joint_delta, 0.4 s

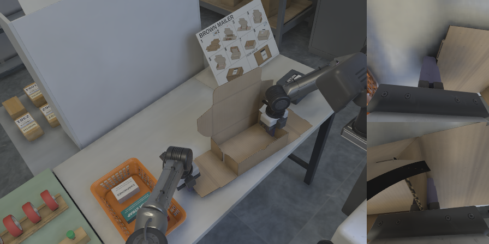R joints 108 38 -120 104 100 -66 64, 520 -183 797, 1 5 -100, -6 -100 -5, 3. L joints 94 44 -102 98 94 -78 50, 545 220 795, 0 -7 -100, -7 -100 7, 0. Torso joints 147. Base. Camera 16 497 1743, 60 -34 -72, -60 -79 -12

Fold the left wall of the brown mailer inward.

R493500499499500505498498 L507502525504531497501501 B500500500
